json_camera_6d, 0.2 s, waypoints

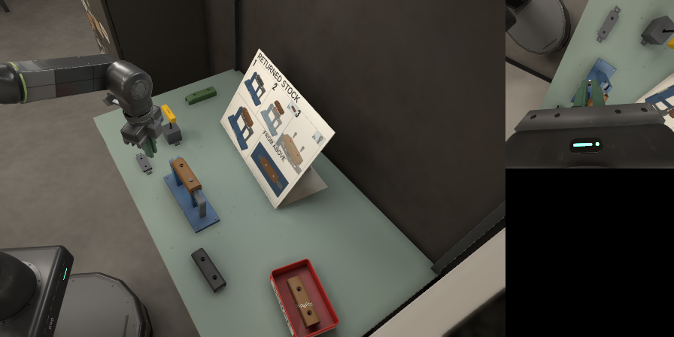R -276 -48 910, -3 62 78, 35 -73 59, 8. Base. Camera 865, 2 -63 -78
{"arm": {"position": [-0.276, -0.048, 0.910], "rotation": [-0.935, -0.294, 0.199, 0.354, -0.726, 0.590], "gripper": 0.008}, "base": [0.000, 0.000, 0.000]}

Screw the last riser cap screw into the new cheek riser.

{"arm": {"position": [-0.233, -0.046, 0.894], "rotation": [-0.991, 0.082, -0.102, -0.128, -0.774, 0.620], "gripper": 0.000}, "base": [0.000, 0.000, 0.000]}
